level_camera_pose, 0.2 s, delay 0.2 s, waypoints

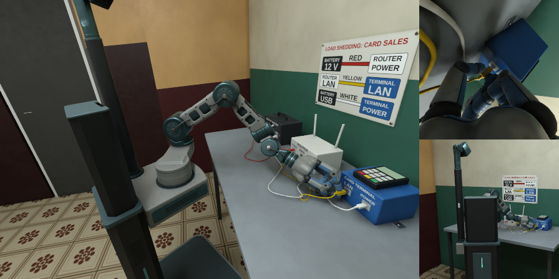R 396 441 520, 70 36 -62, 27 -93 -25, 5, tips 0 -24 160, -22 0 96, 0 -1 149, 16 0 128. Base. Camera 497, -4 39 92, 99 10 0
R599610380570536438527407475005t500500500i500500500m500500500r500500500 B500500500

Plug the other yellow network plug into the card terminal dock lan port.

R599610380570537439527407475000t500525486i499500501m500485488r503500497
